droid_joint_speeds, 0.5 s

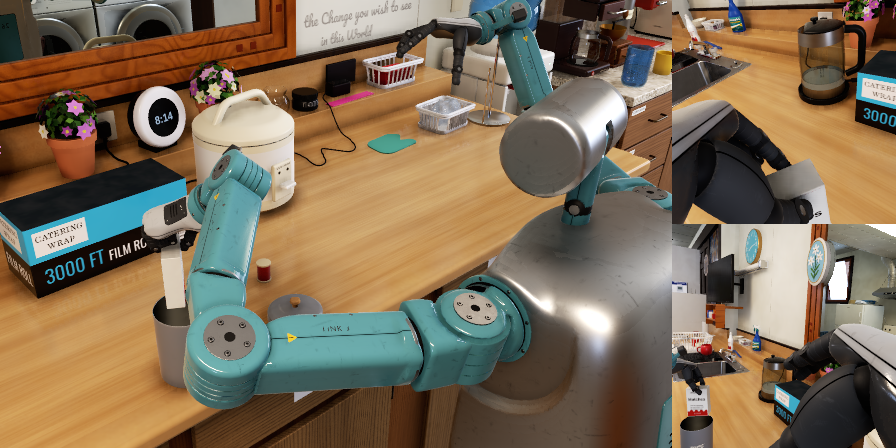R joints 95 31 -17 69 -75 92 -165, 517 -181 459, -21 75 -62, 71 56 43, 96, tips 15 -12 123, 21 106 124, 4 106 125. L joints 109 69 -78 112 58 -92 109, 552 386 252, 45 -23 -86, -47 -88 -1, 13, tips 15 -28 124, 16 -67 125, 7 -45 63. Torso joints 286. Camera -321 828 827, 64 -59 -49, -67 -74 2

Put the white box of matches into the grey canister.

[0.00, 0.00, 0.00, 0.01, 0.00, 0.00, 0.01, 0.00, 0.000, 0.000, 0.000, 0.000, 0.000, 0.000, 0.000, 0.000, 0.000, -0.01, 0.02, 0.00, 0.05, 0.00, -0.01, 0.02, 1.00, 0.000, 0.000, 0.000, 0.000, 0.000, 0.000, 0.000, 0.000, 0.000, 0.000]
